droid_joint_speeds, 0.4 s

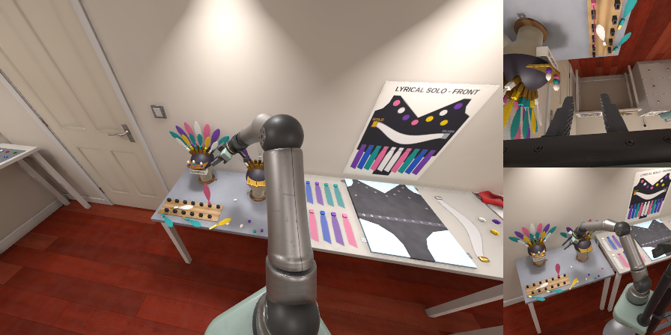R joints 25 38 13 88 51 48 77, 691 -29 356, 44 59 -68, -80 59 -1, 36. Torso joints 594. Base. Head -27 40. Camera 8 112 875, 68 -35 -64, -45 -89 0

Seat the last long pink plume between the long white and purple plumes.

[0.01, 0.37, 0.34, 0.17, 0.48, -0.48, -0.60, 0.68, 0.000, 0.000, 0.000, 0.000, 0.00, 0.00]
